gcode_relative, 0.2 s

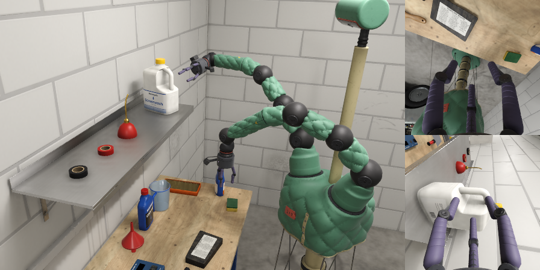R 416 -683 797, 89 42 -17, -9 53 84, 56. L 384 -310 345, 1 1 -100, 7 -100 -1, 66. Camera 1198 903 1230, -45 -80 -40, -88 48 3

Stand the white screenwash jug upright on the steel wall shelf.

T1 G91 G1 X-4.5 Y-1.6 Z-0.2
T2 G91 G1 X0.2 Y-0.2 Z-0.1
